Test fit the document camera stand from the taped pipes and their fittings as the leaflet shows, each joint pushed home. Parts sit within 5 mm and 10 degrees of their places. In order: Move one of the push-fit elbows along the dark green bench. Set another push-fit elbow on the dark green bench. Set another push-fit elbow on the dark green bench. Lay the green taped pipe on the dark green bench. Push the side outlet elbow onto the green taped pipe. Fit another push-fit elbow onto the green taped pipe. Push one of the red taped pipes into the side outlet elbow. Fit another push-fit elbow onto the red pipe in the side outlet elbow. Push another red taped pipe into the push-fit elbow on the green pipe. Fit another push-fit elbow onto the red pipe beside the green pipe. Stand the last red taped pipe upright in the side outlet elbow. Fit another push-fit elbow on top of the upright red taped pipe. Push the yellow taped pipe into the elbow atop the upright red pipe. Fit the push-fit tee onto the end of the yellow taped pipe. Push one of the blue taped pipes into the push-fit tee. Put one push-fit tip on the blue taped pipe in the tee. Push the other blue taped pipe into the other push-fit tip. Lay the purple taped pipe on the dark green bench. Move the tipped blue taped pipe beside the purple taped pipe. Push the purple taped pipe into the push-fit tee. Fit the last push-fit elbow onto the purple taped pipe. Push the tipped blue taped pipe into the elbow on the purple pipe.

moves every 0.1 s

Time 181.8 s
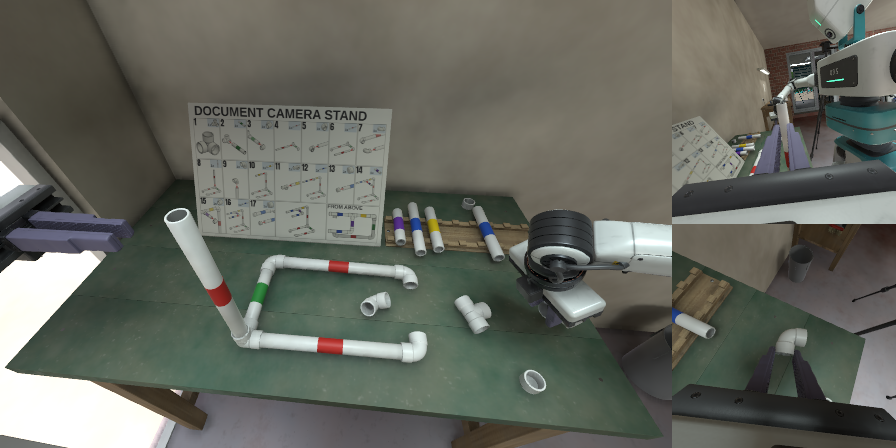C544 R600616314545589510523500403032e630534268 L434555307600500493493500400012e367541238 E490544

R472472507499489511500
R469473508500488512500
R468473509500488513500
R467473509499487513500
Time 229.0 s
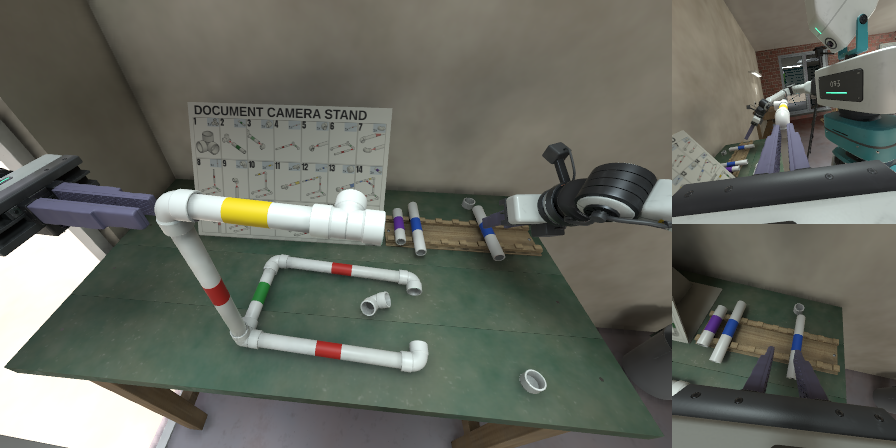C544 R593604362504578562600498497036e633533260 L448545306599500485485500401012e368538242 E490544

R527531517503507502500e498500508
R520524513503504501500e498501508
R511514507e499501505
R503504503500501500500
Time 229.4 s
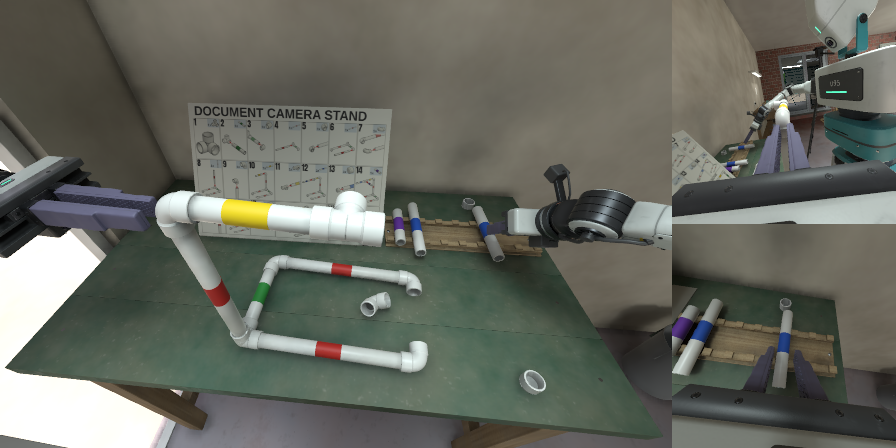C544 R601613366506577564600500491036e632534263 L448545306599500485485500401012e368538242 E490544

R500499501500501500500
hold
hold
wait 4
L500500501
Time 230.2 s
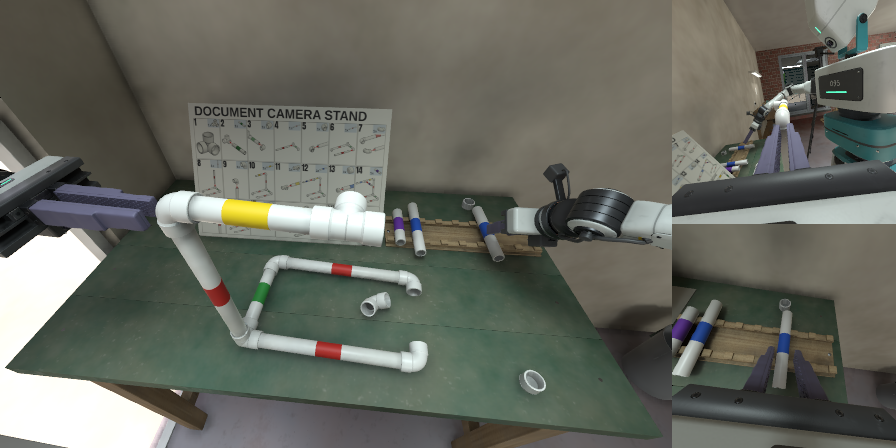C544 R601613367506577564600500490036e632534263 L448545306599500485485500401012e368538243 E490544

hold
hold
hold
R500509508
R501519516500499501500
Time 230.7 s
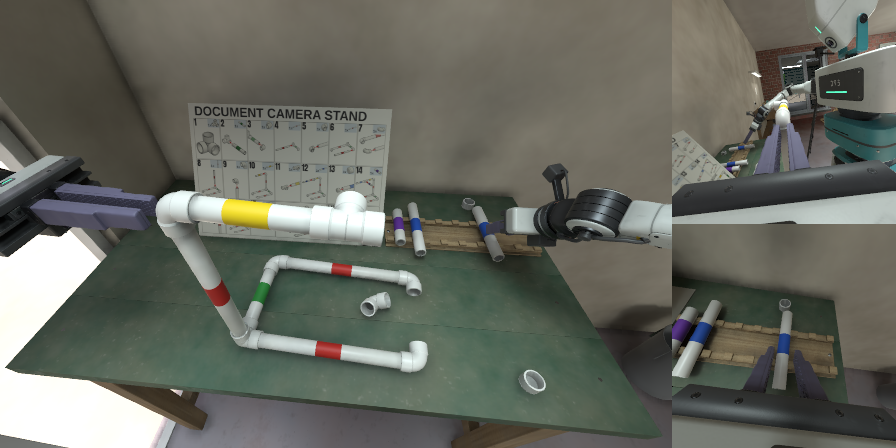C544 R601615368506577564600500490036e631534265 L448545307599500485485500401012e368538243 E490544

R501525520
R502524520
R501517515
R500510508
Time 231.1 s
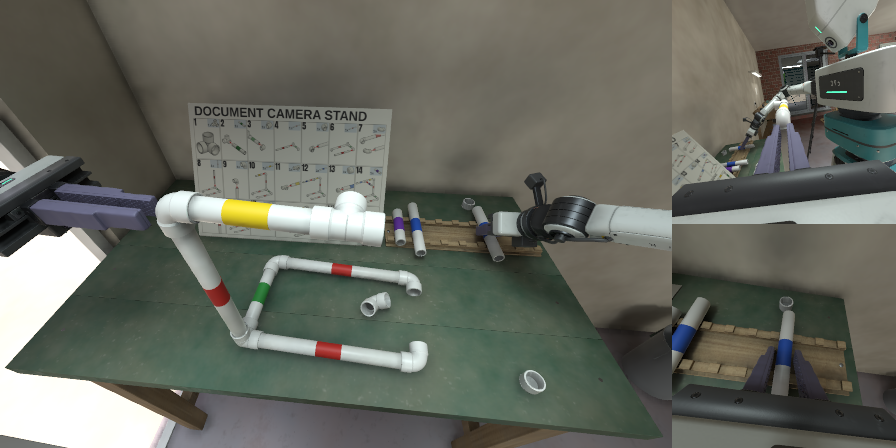C544 R601624376505577564600501491036e627536274 L448545307599500485485500401012e368538243 E490544

R500504503
hold
hold
R500500500500500499464
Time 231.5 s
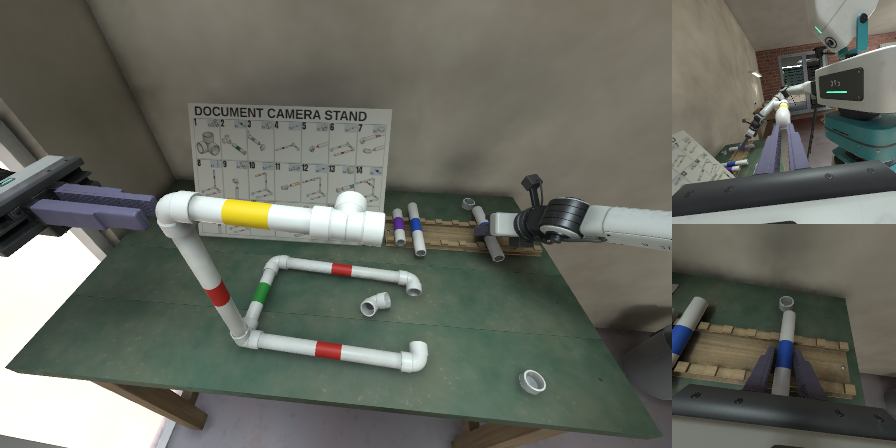C544 R601625377505577564600501491036e626536275 L448545307599500485485500401012e368538243 E490544

hold
R500500500500500500500
R500500500
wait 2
R500499500
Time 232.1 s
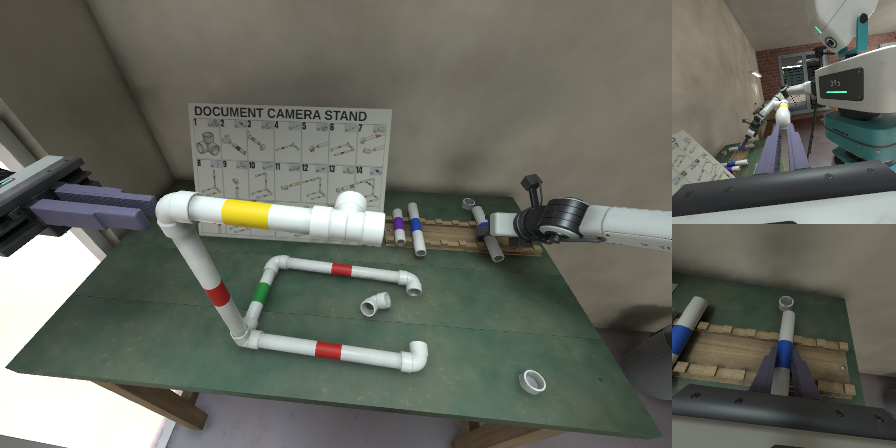C544 R601625377506577564600500491026e626536275 L448545307599500485485500401012e368538243 E490544

R500495500
R500488500
R499477499
R497469496499498501500
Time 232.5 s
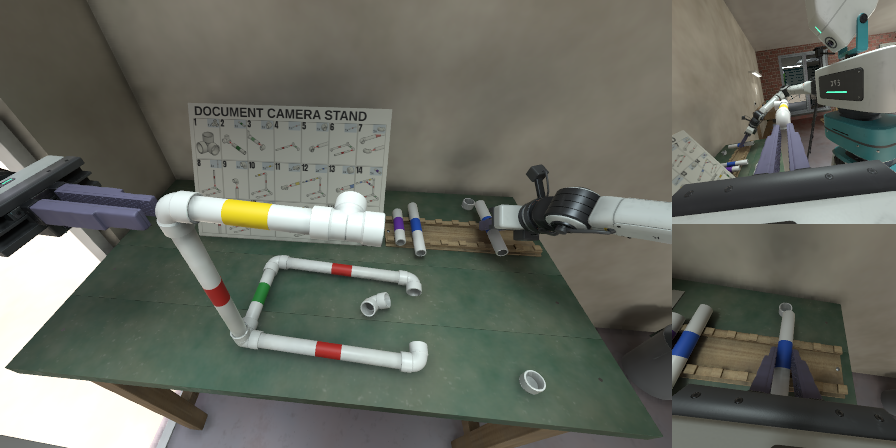C544 R601618376505577564600500491026e627535273 L448545307599500485485500401012e368538243 E490544

R490468488498493502500
R483469480498489503500
R478471473497486505500
R474472469496484506500
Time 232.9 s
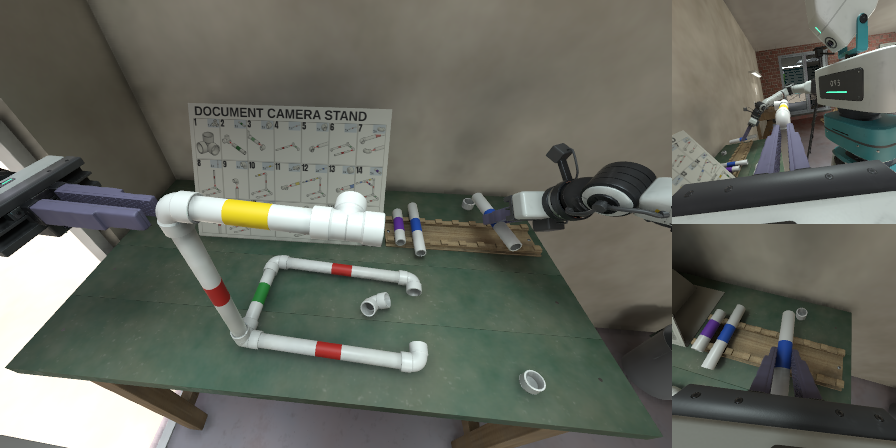C544 R593605367490579560599506509026e632533262 L448545307599500485485500401012e368538243 E490544

R472472467496483506500
R472473466495482506500
R473473465495482506500
R473473465496482506500
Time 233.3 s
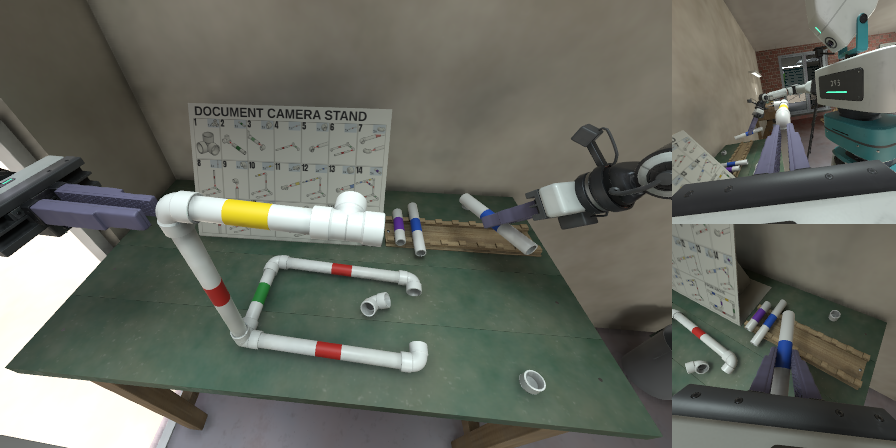C544 R581592352468581550593516534026e635534252 L448545307599500485485500401012e368538243 E490544

R473472465496482506500
R473472464495482505500
R473472464495482505500e500503496
R473472464495482506500e499504497
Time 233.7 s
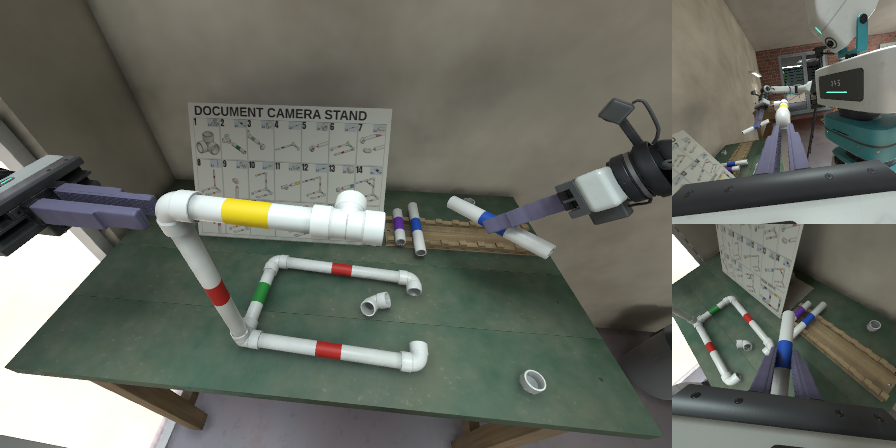C544 R569579336450580534579525557026e636535247 L448545307599500485485500401012e368538243 E490544

R474471464495482506500
R474472464495482506500
R474472464495482506500
R475471464495482506500
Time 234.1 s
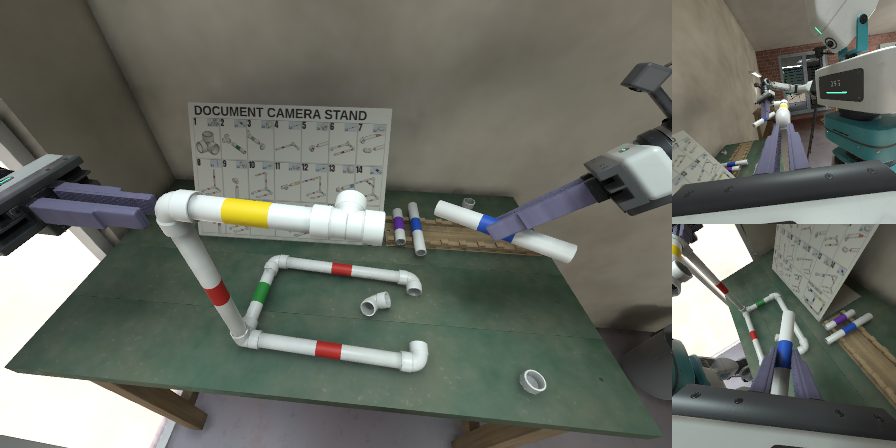C544 R557566320437576513558535574026e636535248 L448545307599500485485500401012e368538243 E490544

R475471464495483506500
R475471463495483506500
R476471463496482505500
R477471464496482505500
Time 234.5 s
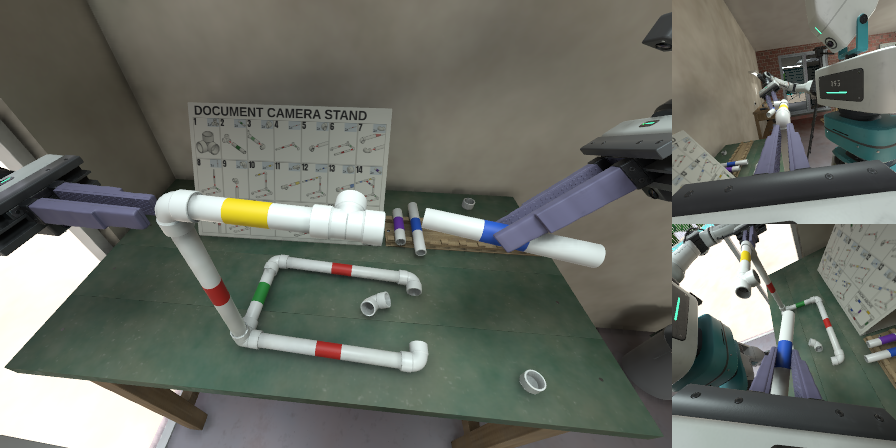C544 R547553303431571490533544583026e635532252 L448545307599500485485500401012e368538243 E490544

R476472465495483506500
R476474468495485506500
R478483480497490504500
R481492492499495502500
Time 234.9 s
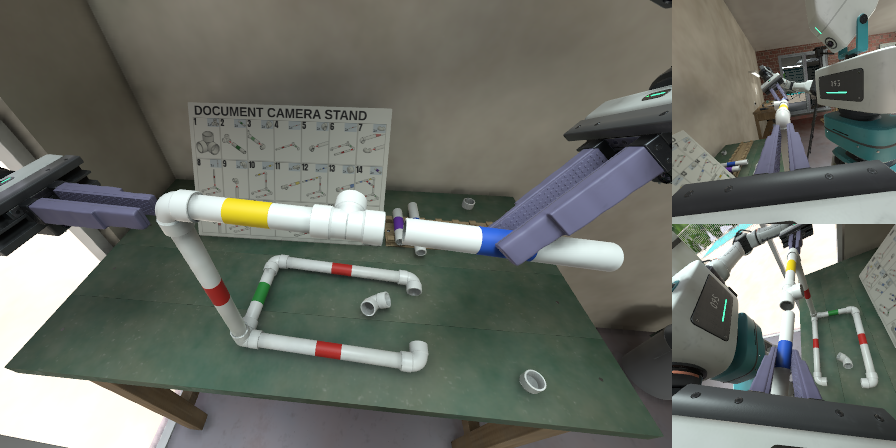C544 R537544292430566473514550586026e633528259 L448545307599500485485500401012e368538243 E490544

R488497498
hold
hold
R500500501500500500500
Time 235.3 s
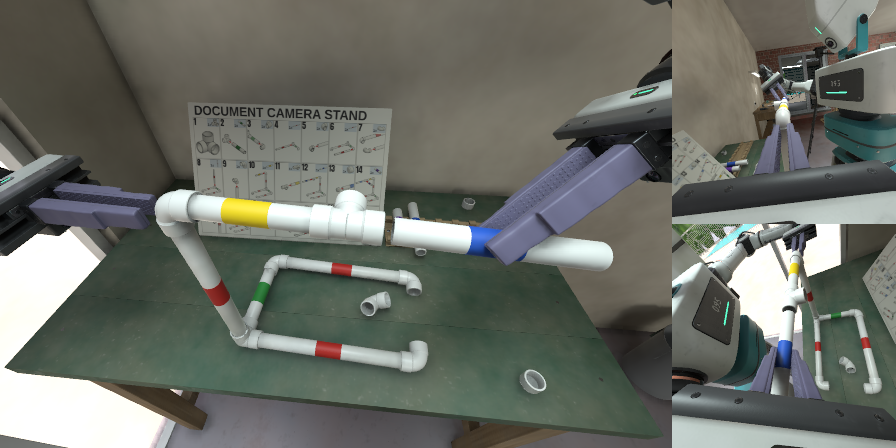C544 R534544292429565473513550586026e632527261 L448545307599500485485500401012e368538243 E490544

hold
hold
hold
R499500501 L504500500500501500500
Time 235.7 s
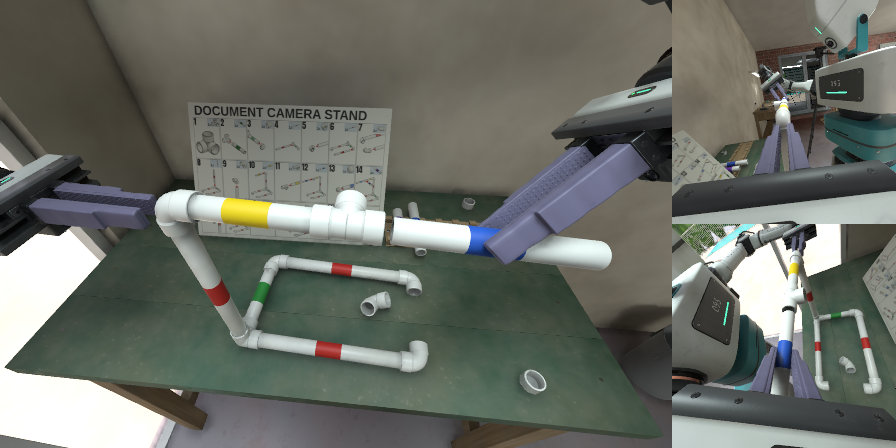C544 R534544292430566473513550586026e632527261 L448545307599500485485500401012e368538243 E490544

R497499501 L506500500
R495499502500499500500 L506500499
R493499502e497492505 L504500499
R491500501
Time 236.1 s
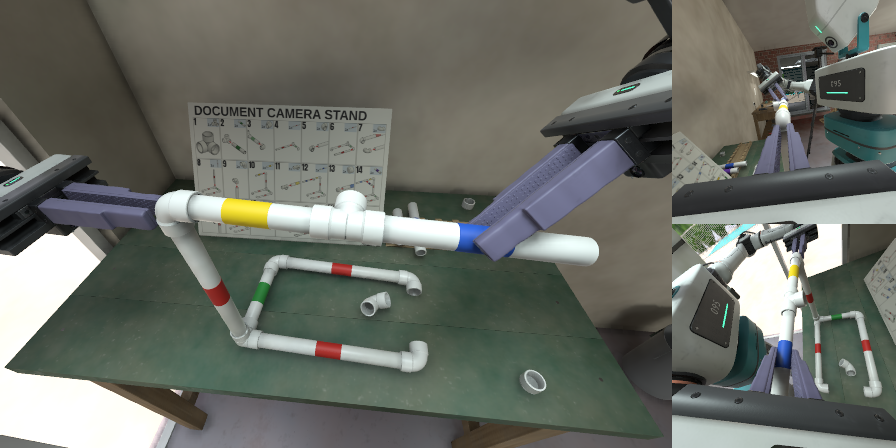C544 R532544293430566472512550586026e631525263 L450545306599500484484500401012e368538244 E490544

R491500501
R492500501
R492500501 L501500500
R491500501 L503500500
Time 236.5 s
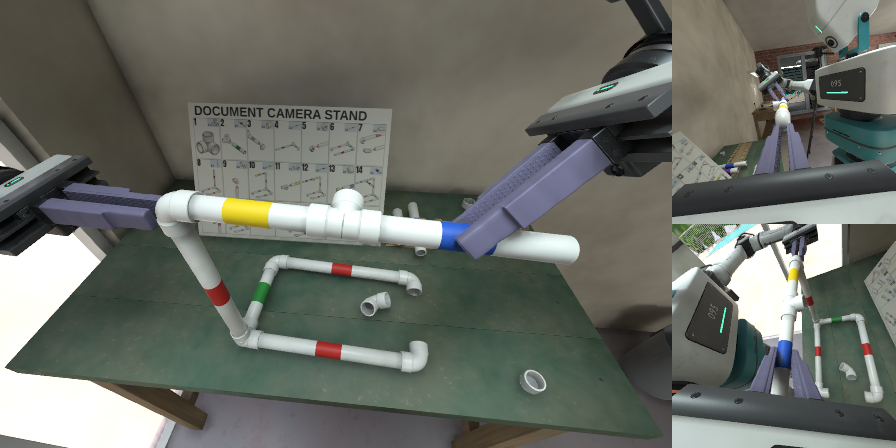C544 R528544293430566472513550586026e630523266 L450545306599500484484500401012e368538244 E490544

R492499501 L504500499
R493499501 L506500499
R492499501 L508500499
R491499501 L510500498
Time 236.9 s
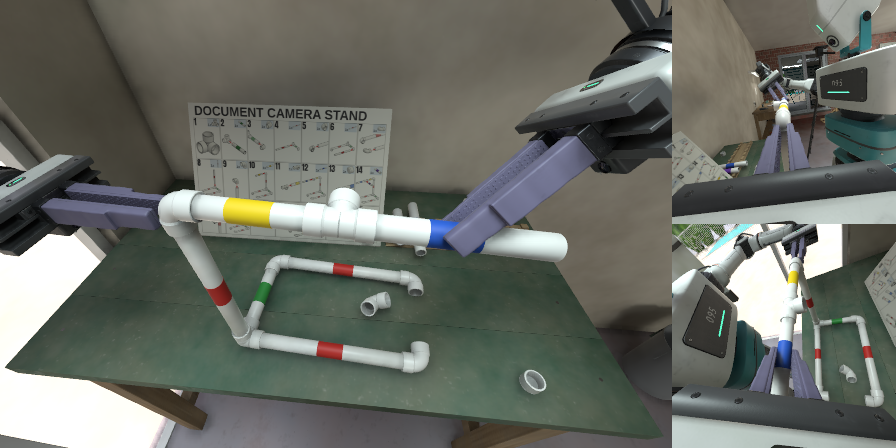C544 R526543294430566472513550586026e629522268 L451545306599500485485500401012e368538243 E490544

R489499501 L512500497
R486499502 L514500497
R484499502 L517500497
R483499502 L519500496
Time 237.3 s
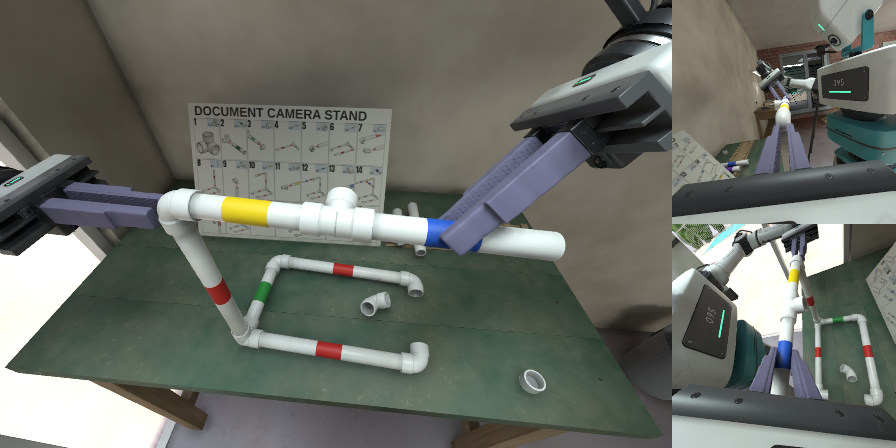C544 R525543294432568471514550586027e628520270 L450545307599501486486500401013e368538243 E490544

R483499503 L520500495
L521500494500503499500
hold
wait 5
R487499503 L518500495
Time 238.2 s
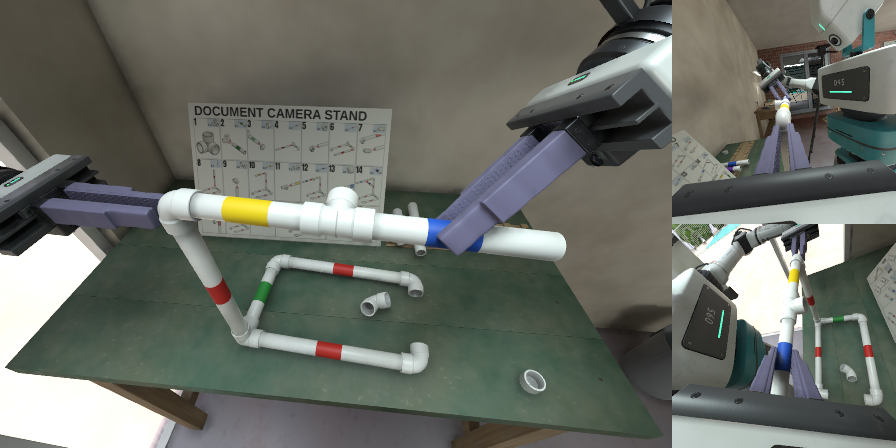C544 R524543294433568471513550586026e627520271 L451545307599501487487500401013e368538243 E490544

R488499502501502505514 L514500496
R492499502 L508500497
R495499502 L502500498
R498499501 L498500499
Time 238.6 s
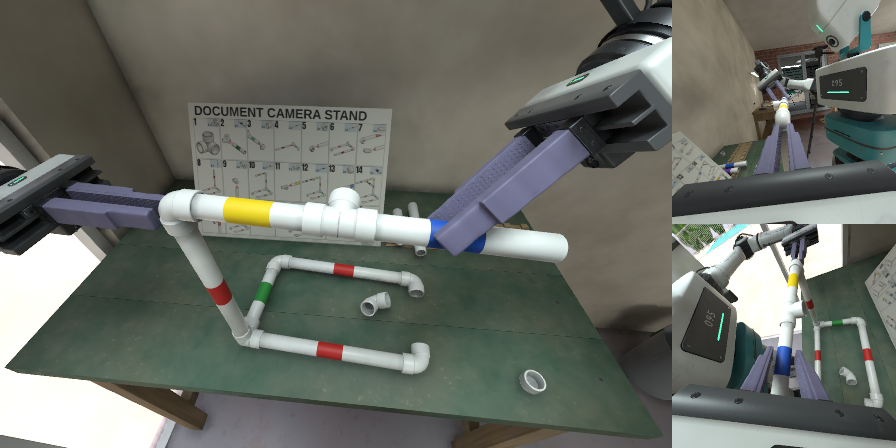C544 R523543294431566472513550586040e628520270 L451545307599500484484500401012e368539244 E490544

R504500499500500502500 L493500501
L495499501
hold
hold
R501500500
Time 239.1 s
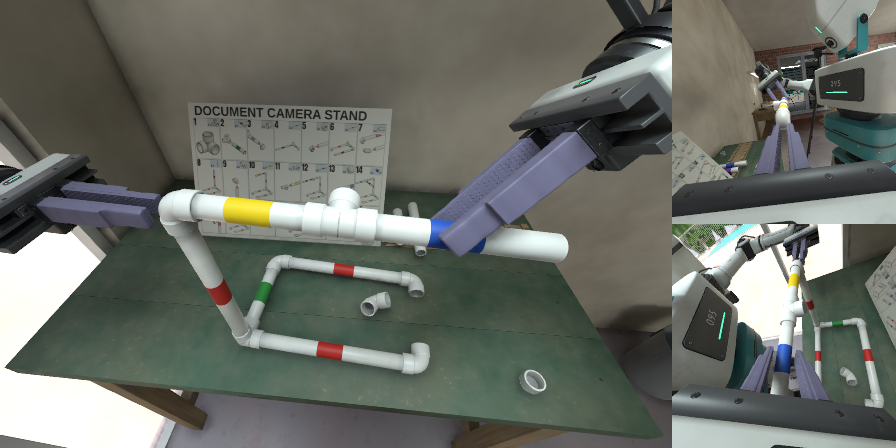C544 R524543294430565472512550586040e628521269 L449545307599500484484500401012e369539244 E490544

R504497501
R509492503
R516486507
R522483511501501500500
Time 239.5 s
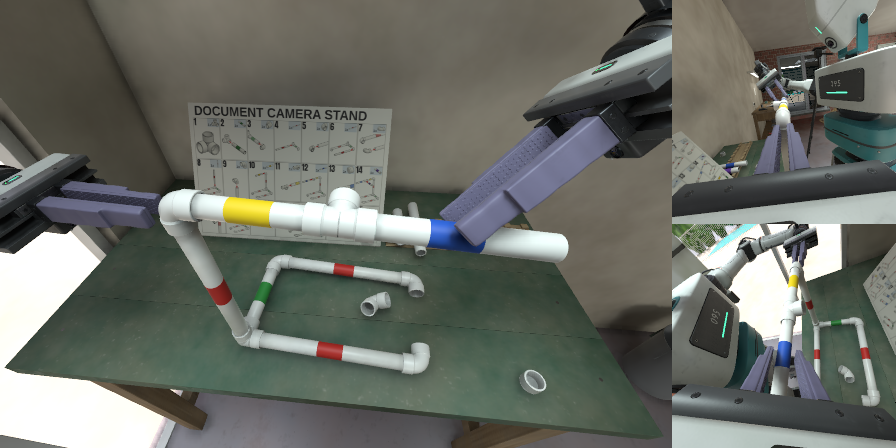C544 R528539296430565472512550586040e629521268 L449545307599500484484500401012e369539244 E490544

R528491516504502501500
R532502522508504503506
R535513527511505505500 L500500500
R537521531514506506500
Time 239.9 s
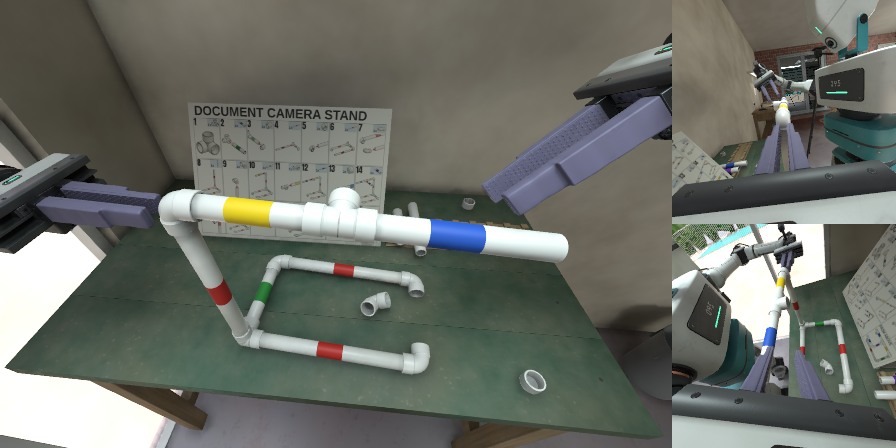C544 R542539305425564483515541590040e633527260 L449545307599500484484500401012e369539244 E490544

R537524533515508506500
R537525533515508505500
R536525533514508505500
R534526534513509506500e503515477
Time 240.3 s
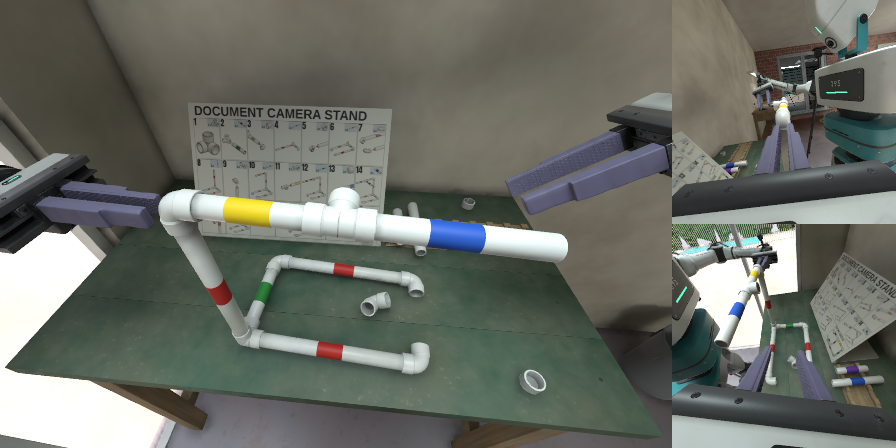C544 R559550320419558506523522595046e636535248 L449545307599500484484500401012e369539244 E490544

R532528536512511506500e501514482
R530528537511512505500e501510486 L500500500
R528528538510513505500e500506491
R526530538508513506500
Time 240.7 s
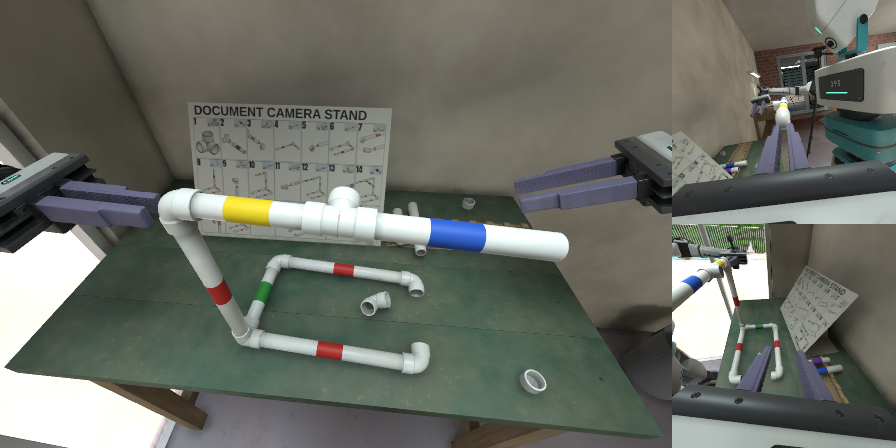C544 R572563336417548530538509592046e637539241 L449545307599500484484500401012e369539244 E490544

R526531539508514506500
R525532539507515506500
R524532539506515504500
R523533540505515503500
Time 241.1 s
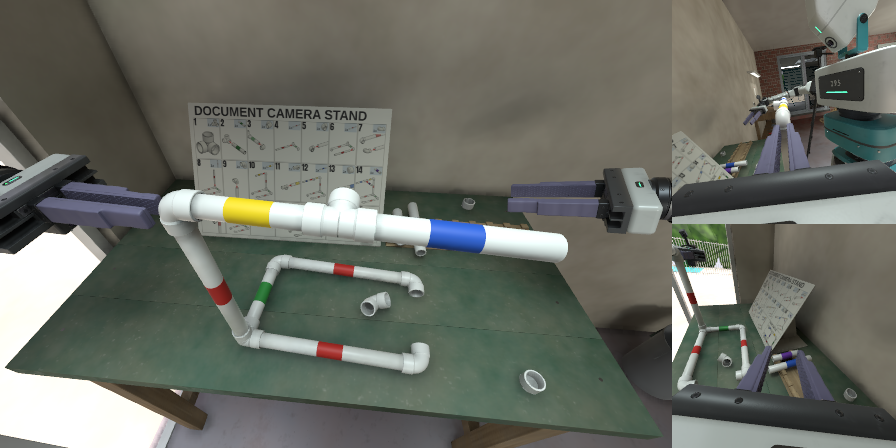C544 R584577353422536552556503582046e636539244 L449545307599500484484500401012e368539244 E490544

R521534541503517501500
R520536541501518499500
R517537541499518498500e493494531
R516538541498518498500
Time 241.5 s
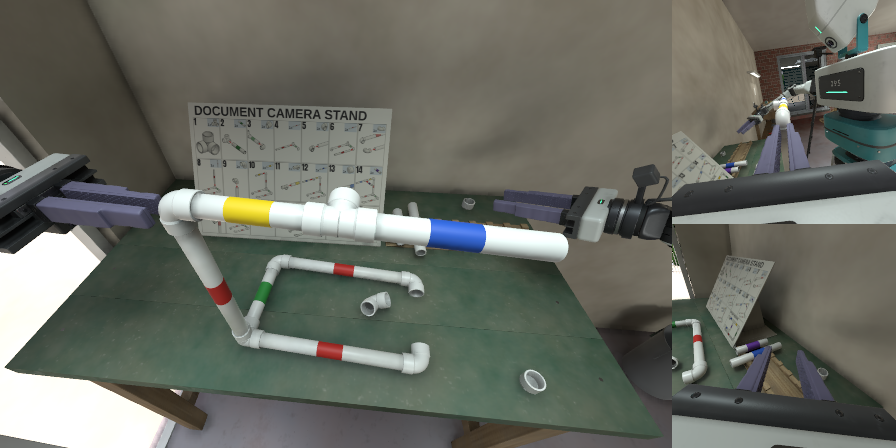C544 R593592371438535570576501565046e634535256 L449545307599500484484500401012e369539244 E490544

R515539541497519497500
R515539541497519497500
R514538540497519497500e484522530
R513537538497518497500e485531523
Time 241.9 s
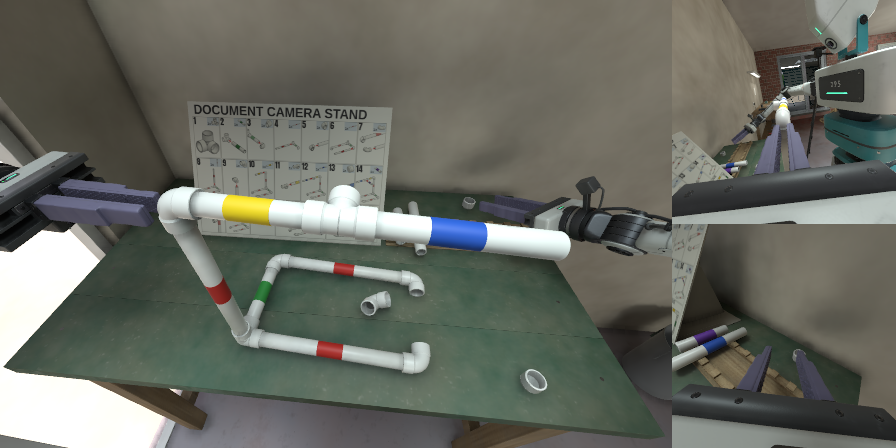C544 R601609388461541583590500543046e628538271 L449545307599500484484500401012e369539244 E490544

R512533532497516498500e485531519
R507523523498512499500e487522514
R503509512e493511507
R500502504
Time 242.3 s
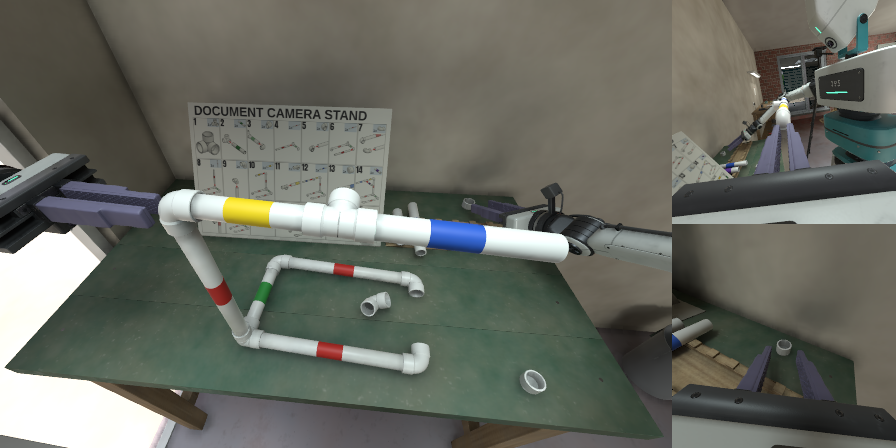C544 R605620398477544587596498527046e623548278 L449545307599500484484500401012e369539244 E490544

hold
hold
hold
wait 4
R499500500
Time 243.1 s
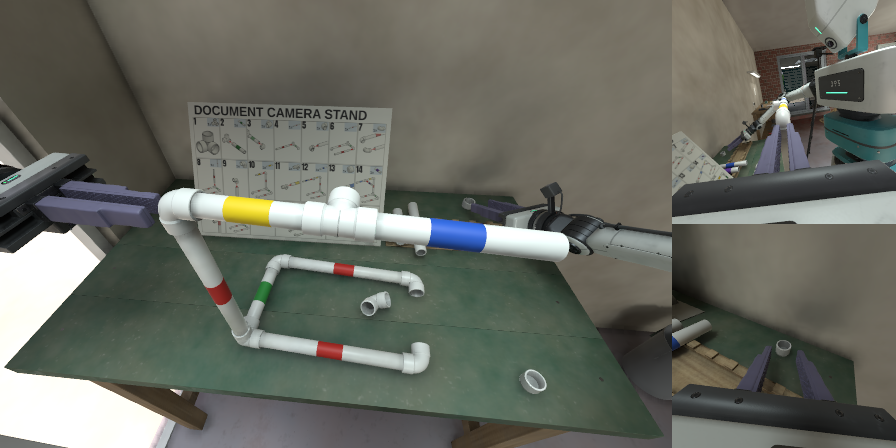C544 R605620399477544587596498526046e623548278 L449545307599500484484500401012e369539244 E490544

hold
hold
hold
R497505509
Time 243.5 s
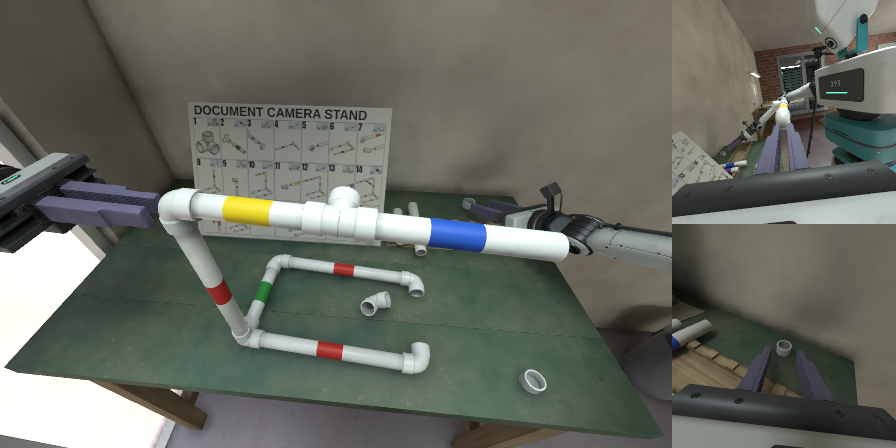C544 R605620399477544587596498526046e623548278 L449545307599500484484500401012e369539244 E490544

R495510518499501500500
R493513524
R494512524
R495508517
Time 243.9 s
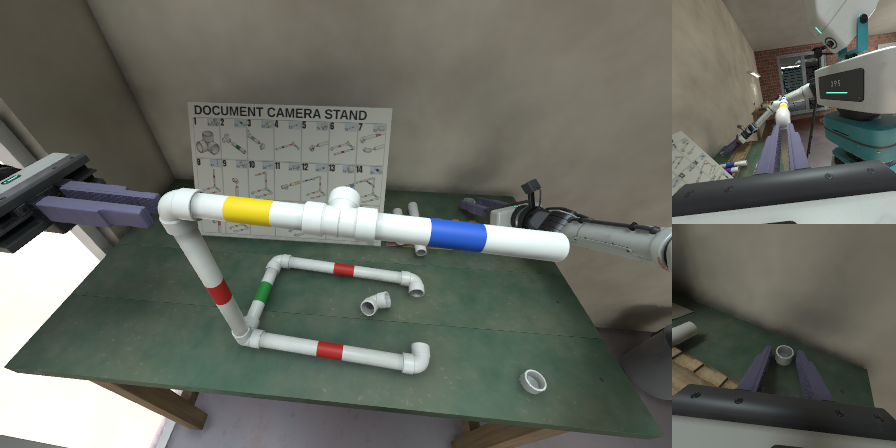C544 R602625409477545587597499526046e614552288 L449545307599500484484500401012e369539244 E490544

R498505509
R500502504
hold
hold
R500500500500500500460
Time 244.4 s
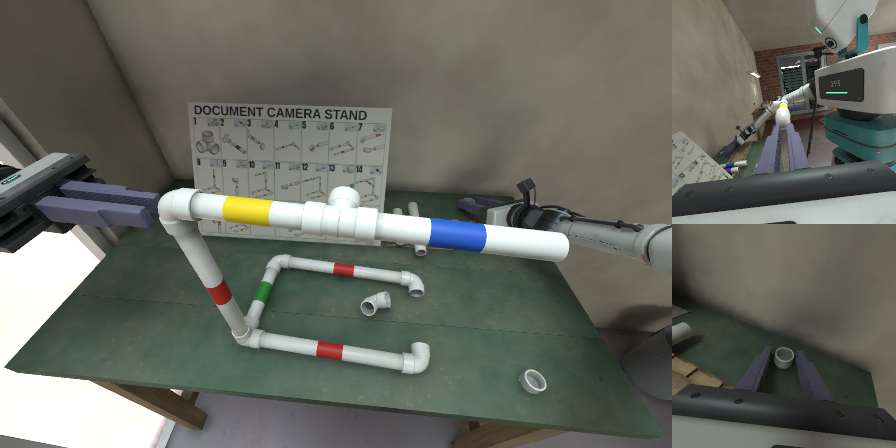C544 R601626410478545587597499526046e611553290 L449545307599500484484500401012e369539244 E490544

R500500499500500500460
R500500500500500500460
R500500500500500500460
hold
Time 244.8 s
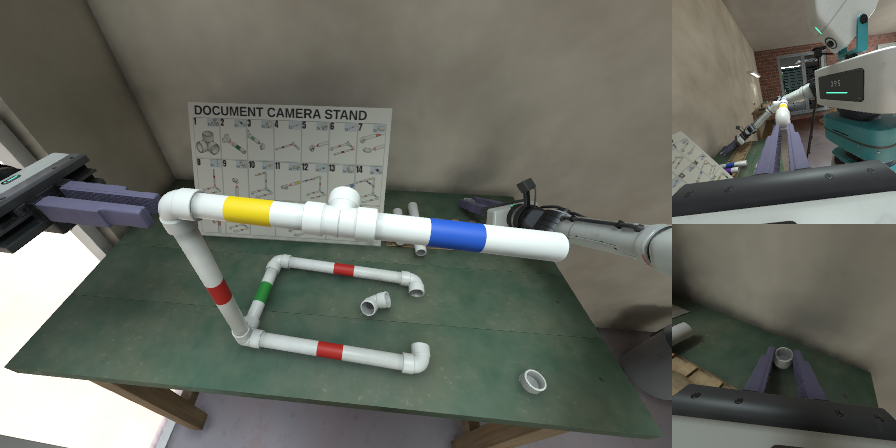C544 R601626410478545587597499526034e611553290 L449545307599500484484500401012e369539244 E490544

hold
hold
R500494500
R500487499
R499478498500499501500
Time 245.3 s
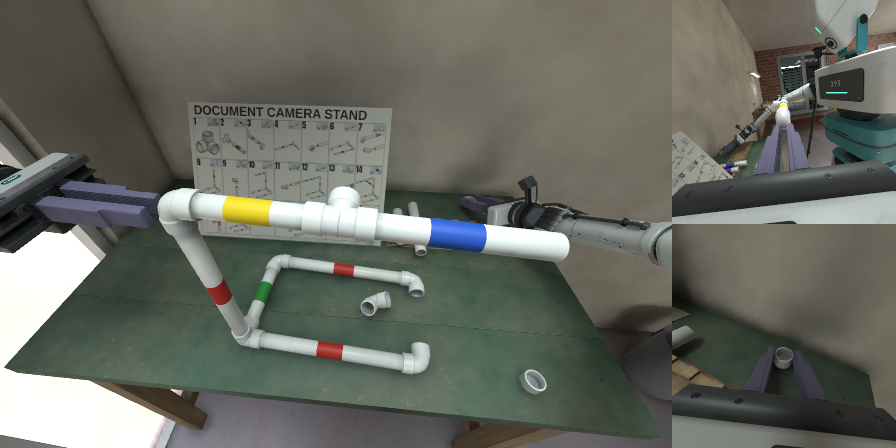C544 R601624410478545587597499526034e612551289 L449545307599500484484500401012e369539244 E490544

R498471496501497502500
R495472489501492504500
R491478482501487506500
R488482477501484507500
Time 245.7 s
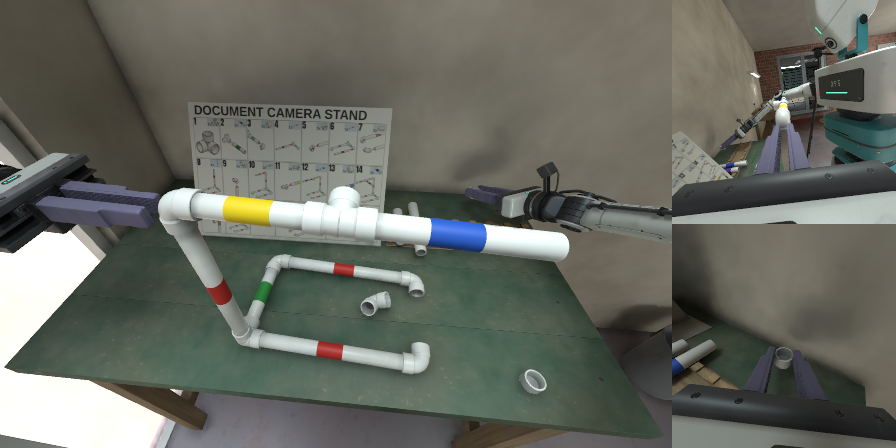C544 R599612406466542584593504536034e618543286 L449545307599500484484500401012e369539244 E490544

R487483474501483507500
R488483473501483508500
R488483473500483508500e505501494
R488483473501482508500
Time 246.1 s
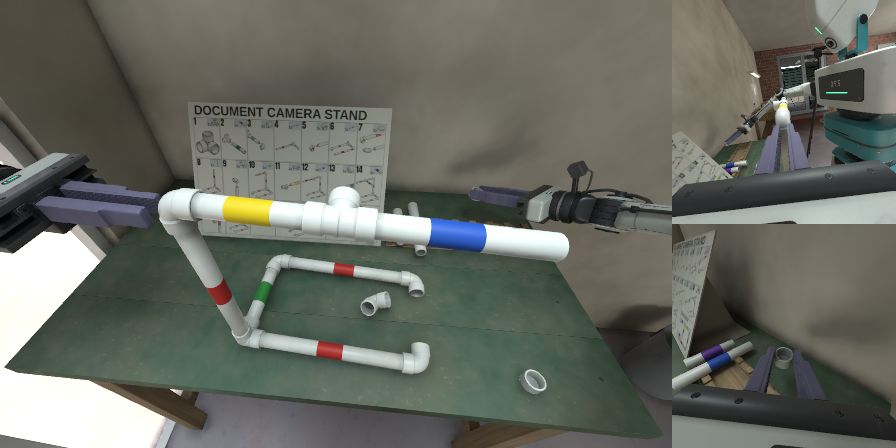C544 R593604394441536572580513559034e621540282 L449545307599500484484500401012e369539244 E490544

R488483473501482508500
R488483473501483508500
R488482473501483508500
R488482472501483508500
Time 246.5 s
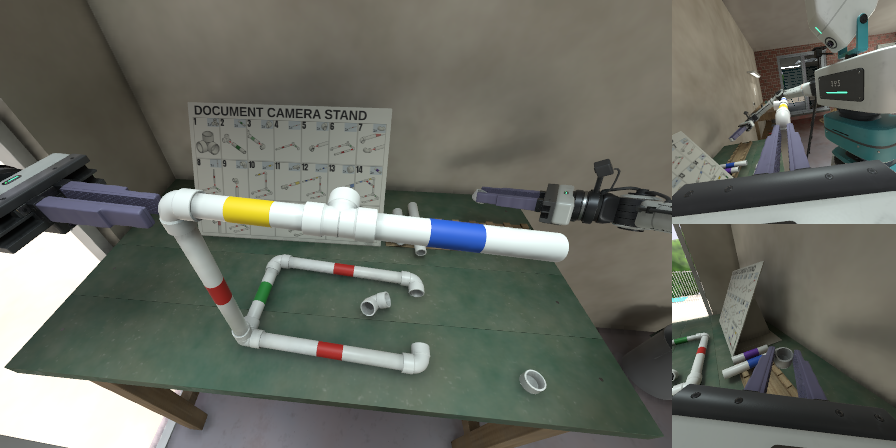C544 R589597382420526554560521577034e620542283 L449545307599500484484500401012e369539244 E490544

R489483472501483508500
R490483471501483507500
R490483471500483504500
R491483470499483501500
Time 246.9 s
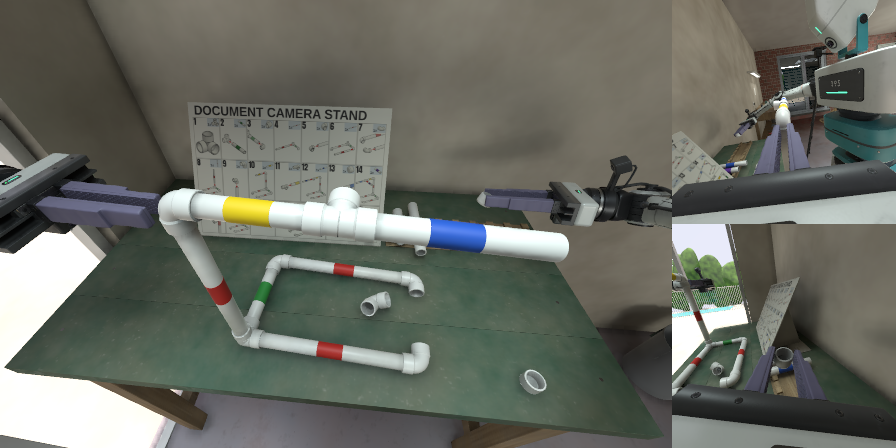C544 R584589369407518532536525590034e617545286 L449545307599500484484500401012e369539244 E490544

R492484470498484498500
R493486470498485495500
R494486469497485492500
R495487469497485490500e509483490
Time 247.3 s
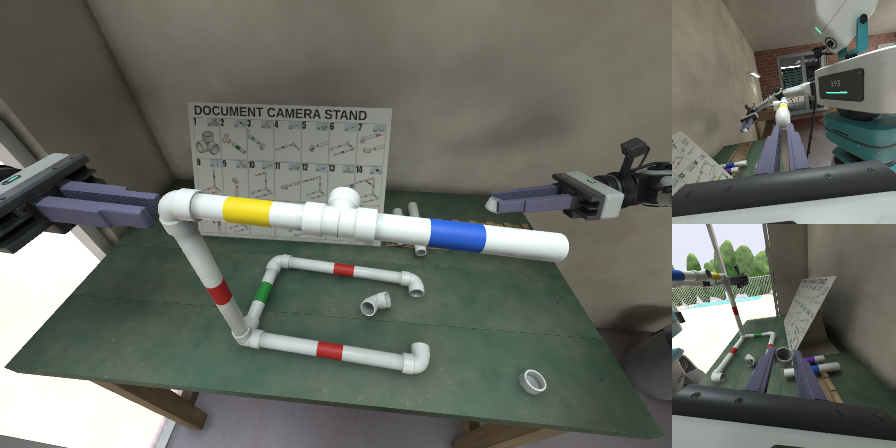C544 R581583356404526509516526595034e620538284 L449545307599500484484500401012e369539244 E490544

R496487469497485489500e509483490
R497487470497485488500
R497487469497485488500
R497487469496486489500
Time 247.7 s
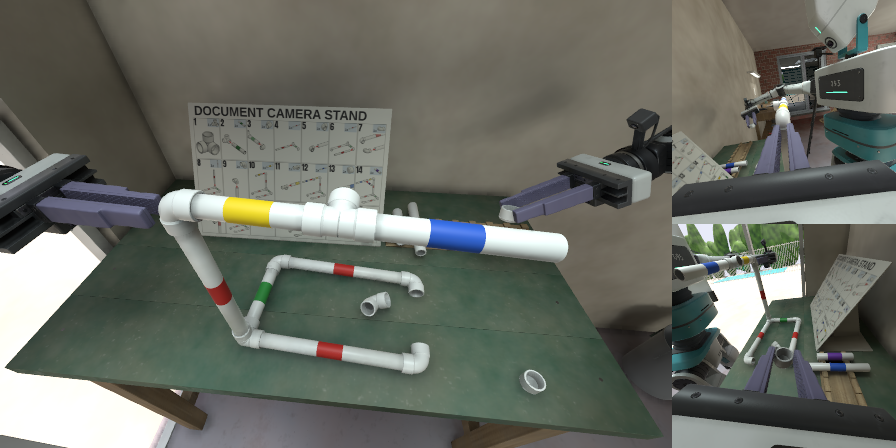C544 R579577342411543487500529596034e623530280 L449545307599500484484500401012e369539244 E490544

R498487469496486489500
R498487470497485488500
R498486471497486488500
R497486472497487488500
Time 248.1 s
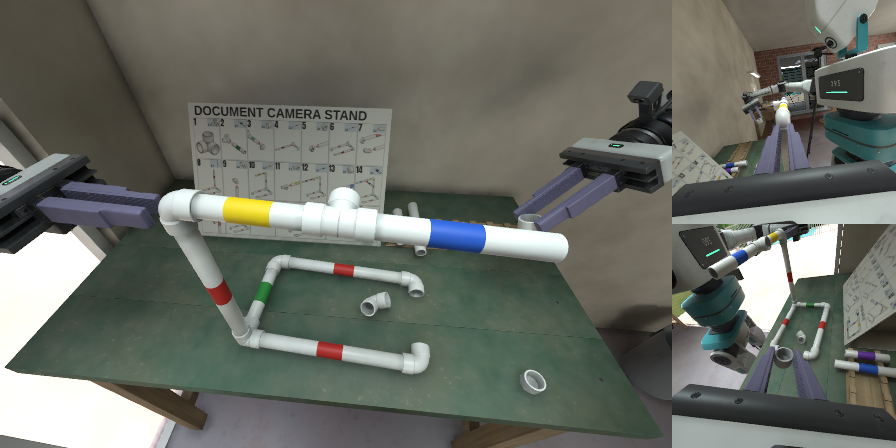C544 R578571328425557466486535592034e625525276 L449545307599500484484500401012e369539244 E490544

R496487473498489488500
R495487475500491487500e504488489
R494488477501494486500
R492489480502497484500
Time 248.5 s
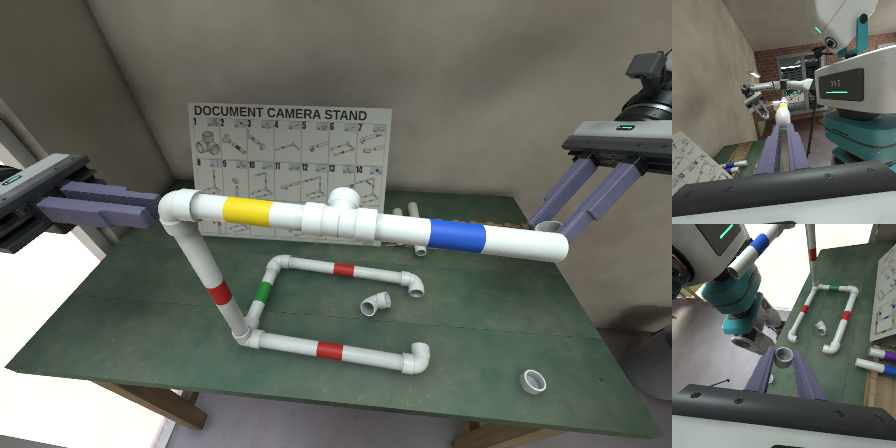C544 R576566317444571457481539590034e627520272 L449545307599500484484500401012e369539244 E490544

R491489483504499484500
R491489484506500484500
R491490485506501483500
R490490485506502483500
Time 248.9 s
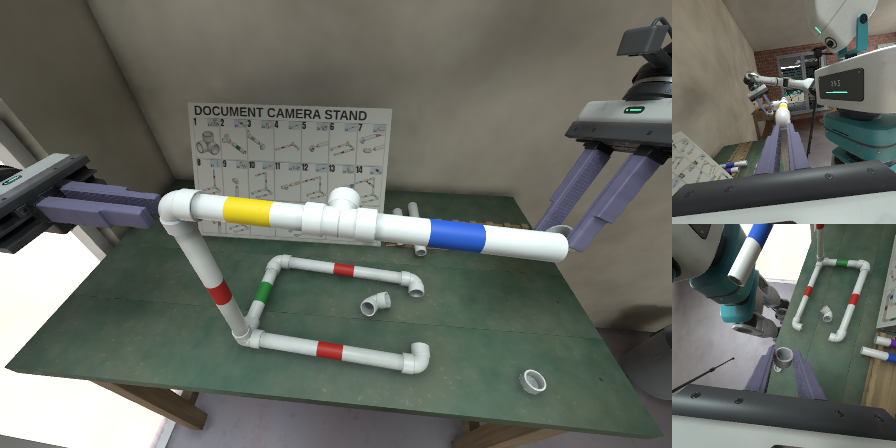C544 R572561310465586464491535593034e628518268 L449545307599500484484500401012e369539244 E490544

R490489485506502483500
R490488485506502483500
R491488485506502483500e492478502
R491488485506501483500
